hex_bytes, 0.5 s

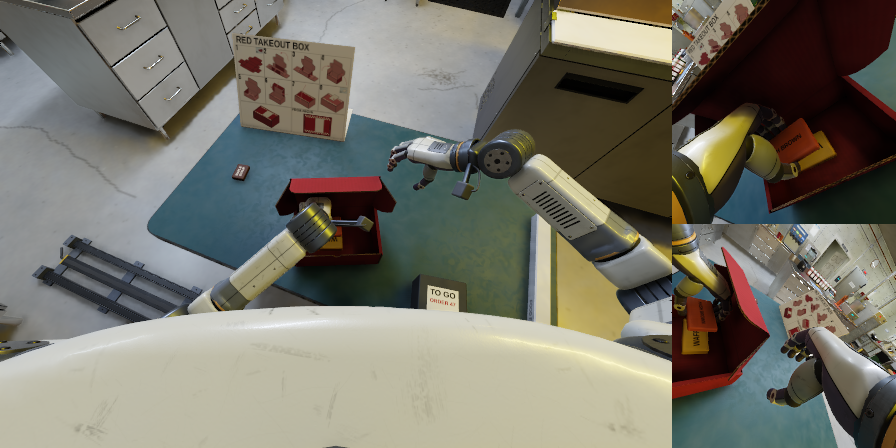R 170 500 400, -20 97 16, -76 -26 59, 62, tips 15 8 125, 21 85 126, 4 85 125, -13 86 122, -27 88 109. L -32 608 316, 0 100 0, 3 0 -100, 54, tips 15 -12 124, 21 -81 125, 4 -81 125, -13 -80 122, -27 -77 109. Base. Head 0 62. Camera 1472, 0 88 47, 100 0 0

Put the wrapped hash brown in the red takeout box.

8008008008008008005AB8008008008008008008008008008008008008008008008087F1B297FE7FF855972800800800800800800800800800800800800800800800800800800800800
